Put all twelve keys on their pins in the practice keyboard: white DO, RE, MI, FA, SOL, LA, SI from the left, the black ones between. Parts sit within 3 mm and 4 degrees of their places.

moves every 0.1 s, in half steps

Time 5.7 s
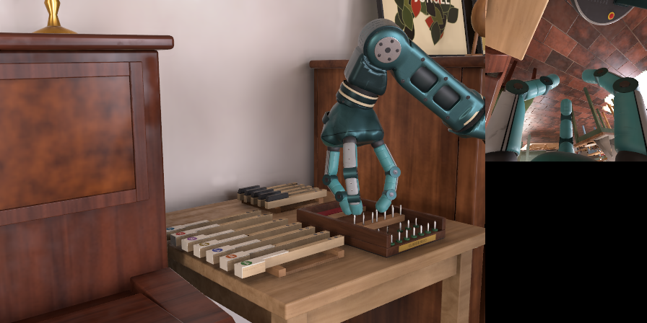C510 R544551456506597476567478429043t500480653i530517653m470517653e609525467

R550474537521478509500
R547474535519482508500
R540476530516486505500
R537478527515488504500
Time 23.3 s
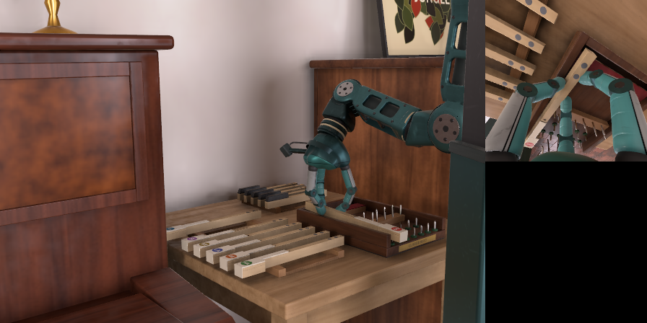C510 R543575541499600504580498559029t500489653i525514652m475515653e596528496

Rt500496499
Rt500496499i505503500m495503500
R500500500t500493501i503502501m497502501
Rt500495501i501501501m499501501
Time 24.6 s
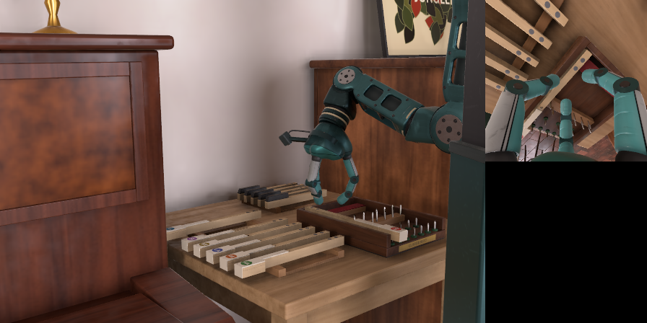C510 R542568539494598518564490577043t500480652i530517653m470517653e598528494

R492492475548410510500
R490492474548406510500
R492492475548404507500
R492494478547402505500
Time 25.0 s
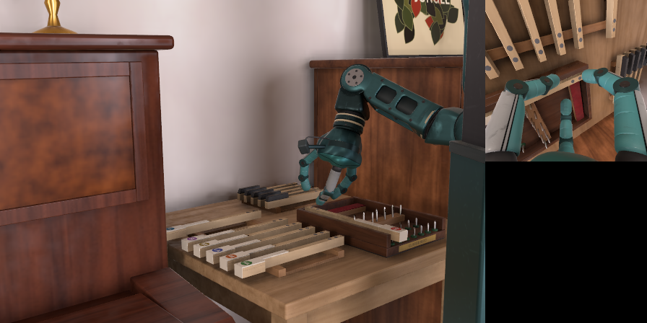C510 R539566535468587539504460592043t500480652i530517653m470517653e605528486

R492496478547402502500
R490496477547402499500
R490496477547402496500
R492496478543400494500
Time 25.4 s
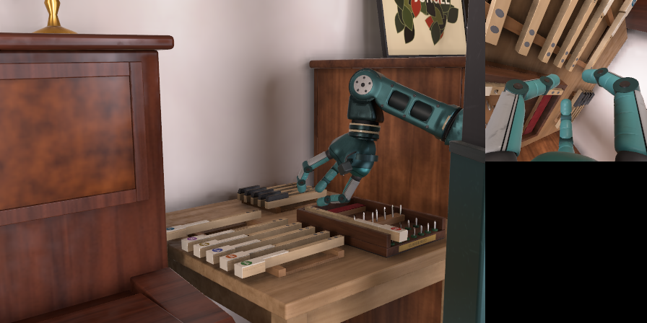C510 R537565530442574534448434554043t500480652i530517653m470517653e612527482

R492500478542400490500
R491502480541400487500
R489502478541400484500
R488502480541400481500
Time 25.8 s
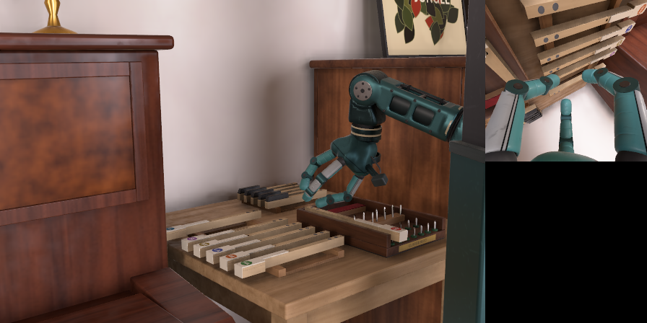C510 R534565525433574508426435484043t500480652i530517653m470517653e613527482

R488504480540402478500
R489506481540402476500
R489506481540402476500
R489508481538402474500
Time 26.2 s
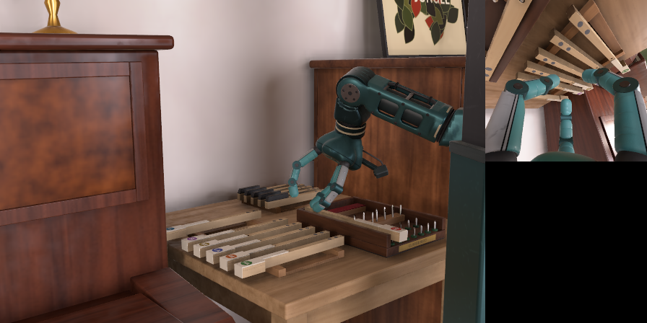C510 R532566520450586487453461421043t500480652i530517653m470517653e610528486

R491510480538402472500
R490512477537402470500
R490514477535402472500
R490516477534406473500
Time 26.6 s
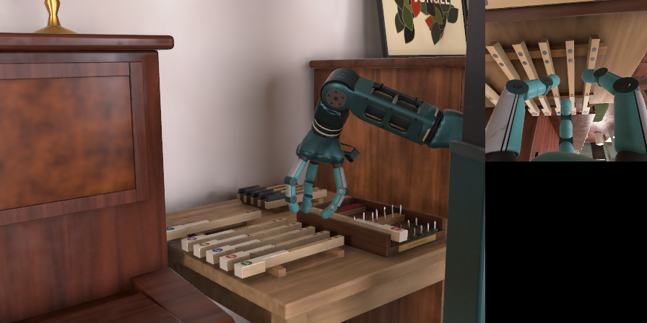C510 R531569516482597487516489402043t500480652i530517653m470517653e605528489

R492520481530418478500
R491524485524436483500
R493522492513462490500
R498518496505484497500
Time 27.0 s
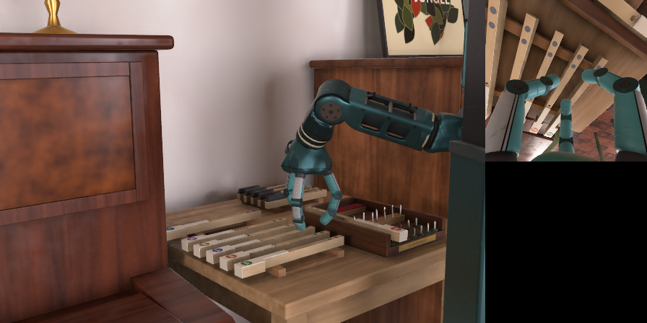C510 R529574513500600500559500419043t500480652i530517653m470517653e604528490

R500510500
hold
hold
hold
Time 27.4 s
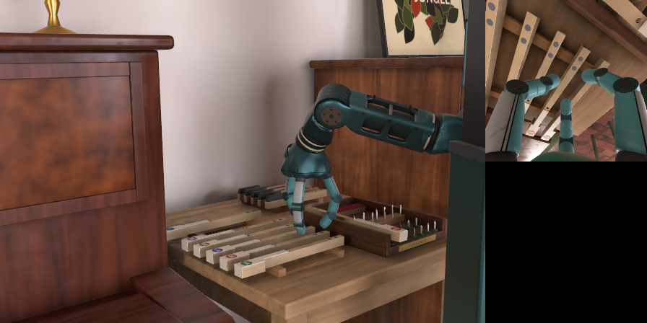C510 R529575513500600500560500420043t500480652i530517653m470517653e604528489

R501516498
R501530498
R501530498
R500522500
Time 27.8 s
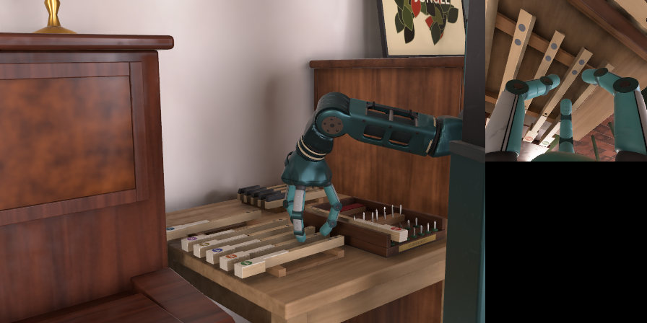C510 R529580513500600500560500420043t500480652i530517653m470517653e605528489

R500518500
R500514500
hold
hold
